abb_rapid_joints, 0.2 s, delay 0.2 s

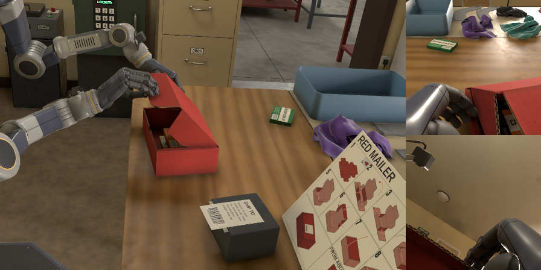R joints 47 33 -119 94 -89 -71 113, 504 -25 193, 96 11 -25, 25 3 97, 0, tips 15 39 124, 21 52 125, 4 53 125, -13 52 123, -28 51 109. L joints 37 22 -46 93 30 -63 36, 553 111 90, 7 -58 -81, -98 -21 6, 47, tips 15 -16 124, 21 -80 125, 4 -77 124, -12 -78 121, -28 -80 109. Torso joints 607. Base. Camera 447 -1111 675, 16 86 -49, 99 -13 9
T_ROB_R: MoveAbsJ [46.6,33.4,-118.7,93.6,-89.4,-70.7,112.6], vmax, fine, tool0;
T_ROB_R: g_MoveTo 0.0;
T_ROB_R: Set_thumb [15.2,38.7,124.2];
T_ROB_R: Set_index [21.0,52.5,125.3];
T_ROB_R: Set_middle [4.3,52.9,125.3];
T_ROB_R: Set_ring [-12.8,51.9,122.9];
T_ROB_R: Set_little [-28.2,51.0,109.2];
T_ROB_L: MoveAbsJ [36.8,22.4,-45.7,92.5,29.7,-62.6,35.9], vmax, fine, tool0;
T_ROB_L: g_MoveTo 47.3;
T_ROB_L: Set_thumb [15.0,-16.2,124.1];
T_ROB_L: Set_index [20.7,-79.8,124.8];
T_ROB_L: Set_middle [4.3,-77.2,124.3];
T_ROB_L: Set_ring [-12.5,-78.3,121.3];
T_ROB_L: Set_little [-28.0,-80.4,109.4];
Set_torso [607.0];
Set_base [0.0,0.0,0.0];

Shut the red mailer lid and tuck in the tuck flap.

T_ROB_R: MoveAbsJ [44.2,33.9,-115.9,90.9,-90.8,-70.5,115.0], vmax, fine, tool0;
T_ROB_R: Set_thumb [20.1,70.6,106.8];
T_ROB_R: Set_index [19.2,35.7,116.9];
T_ROB_R: Set_middle [4.4,42.5,120.0];
T_ROB_R: Set_ring [-11.5,46.0,119.9];
T_ROB_R: Set_little [-27.1,49.4,109.2];
T_ROB_L: MoveAbsJ [36.4,22.2,-46.0,90.7,29.6,-61.7,35.3], vmax, fine, tool0;
T_ROB_L: g_MoveTo 44.4;
T_ROB_L: Set_thumb [4.6,-20.4,123.0];
T_ROB_L: Set_index [19.8,-82.5,125.9];
T_ROB_L: Set_middle [5.1,-76.8,124.8];
T_ROB_L: Set_ring [-12.4,-78.7,121.2];
T_ROB_L: Set_little [-28.0,-80.5,109.4];
Set_torso [606.1];
